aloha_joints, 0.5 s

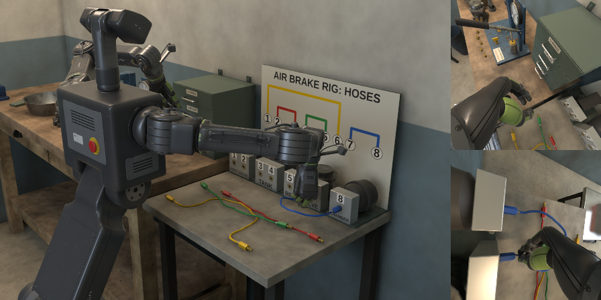R joints 84 55 -100 84 -86 80 -26, 497 -317 59, 25 53 -81, -54 -62 -57, 0, tips 17 39 125, 25 53 126, 6 50 125, -10 43 56, -22 42 51. L joints 113 52 -90 135 -95 100 -6, 398 178 295, 42 -44 -80, -18 -90 40, 16, tips 15 -31 124, 23 -62 126, 6 -62 125, -10 -40 66, -21 -39 59. Torso joints 463. Base. Camera -741 -1231 816, 65 67 -36, 71 -70 -1
[1.975, 0.913, -1.569, 2.361, -1.652, 1.754, -0.099, 0.17, 0.015, -0.031, 0.124, 0.023, -0.062, 0.126, 0.006, -0.062, 0.125, -0.010, -0.040, 0.066, -0.021, -0.039, 0.059, 1.467, 0.963, -1.747, 1.468, -1.496, 1.391, -0.459, 0.00, 0.017, 0.039, 0.125, 0.025, 0.053, 0.126, 0.006, 0.050, 0.125, -0.010, 0.043, 0.056, -0.022, 0.042, 0.051, 0.463, 0.000, 0.000, 0.000]

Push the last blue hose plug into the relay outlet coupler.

[1.972, 0.911, -1.571, 2.354, -1.655, 1.752, -0.103, 0.17, 0.015, -0.031, 0.124, 0.023, -0.062, 0.125, 0.007, -0.063, 0.125, -0.010, -0.040, 0.066, -0.021, -0.040, 0.059, 1.464, 0.920, -1.736, 1.380, -1.488, 1.393, -0.499, 0.00, 0.022, 0.089, 0.092, 0.016, 0.024, 0.111, 0.004, 0.027, 0.110, -0.010, 0.043, 0.056, -0.021, 0.041, 0.051, 0.463, 0.000, 0.000, 0.000]
